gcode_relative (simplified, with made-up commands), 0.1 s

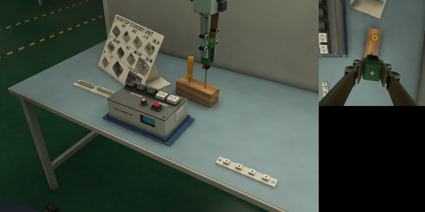R 863 -614 253, 2 -1 -100, 99 -13 2, 41. Base. Camera -196 -1096 759, 68 47 -56, 56 -83 -2

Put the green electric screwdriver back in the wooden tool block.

G91 G1 X0.1 Y0.2 Z-3.0 A0.0 B0.0 C0.0 S31.6
